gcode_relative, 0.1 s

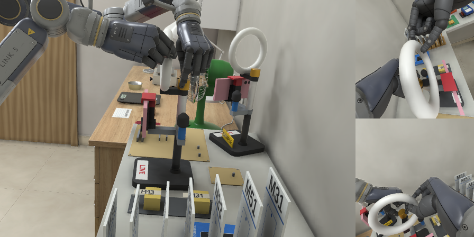R 582 28 331, 46 73 -50, 89 -41 22, 8, tips 15 31 124, 15 62 126, 7 45 63, -10 43 56, -22 42 51. L 613 101 261, -6 -3 -100, -56 83 0, 6, tips 3 -32 124, 26 -62 126, 6 -45 69, -10 -42 61, -22 -41 55. Camera 734 -658 453, -15 92 -35, 98 20 9

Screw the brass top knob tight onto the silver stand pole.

T1 G91 G1 X0.0 Y0.0 Z0.0 A0.0 B0.0 C0.0 S0.0
T2 G91 G1 X0.0 Y0.0 Z0.0 A0.0 B0.0 C0.0 S0.0
T2 M100 (thumb) -5.4 8.2 2.0
T2 M100 (index) 3.8 -7.2 2.7
